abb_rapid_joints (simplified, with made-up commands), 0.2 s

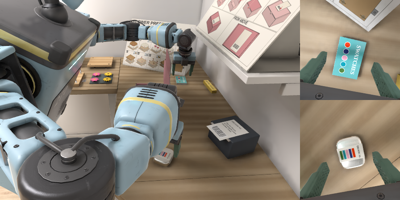R joints 123 47 -101 122 87 -71 10, 441 -149 57, 7 18 -98, 91 -42 -1, 80. L joints 106 55 -77 84 72 -97 117, 563 433 51, -1 21 -98, 100 0 -1, 82. Torso joints 382. Base. Camera 406 -615 517, -1 85 -53, 100 3 2
T_ROB_R: MoveAbsJ [122.6,46.6,-100.5,121.7,86.9,-70.7,10.1], v10, fine, tool0;
T_ROB_R: g_MoveTo 80.3;
T_ROB_L: MoveAbsJ [105.9,54.8,-77.3,83.8,71.9,-97.3,117.3], v10, fine, tool0;
T_ROB_L: g_MoveTo 82.4;
Set_torso [382.2];
Set_base [0.0,0.0,0.0];

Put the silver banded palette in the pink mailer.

T_ROB_R: MoveAbsJ [121.8,46.1,-100.8,121.0,85.9,-70.1,10.1], v50, fine, tool0;
T_ROB_L: MoveAbsJ [105.1,54.1,-77.5,83.3,71.3,-96.4,117.7], v60, fine, tool0;
Set_base [-0.1,0.0,0.0];
